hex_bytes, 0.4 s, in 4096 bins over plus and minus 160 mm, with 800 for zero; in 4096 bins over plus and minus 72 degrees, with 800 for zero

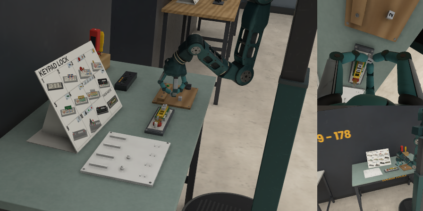R 117 670 1643, 0 100 1, 90 1 -43, 15, tips 0 -15 136, 14 8 135, -14 8 136. Base. Camera 744, 4 40 91, 100 -9 0

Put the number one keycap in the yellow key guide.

35E84A7787FE7FE721FF5800800800800800800800800800800800800
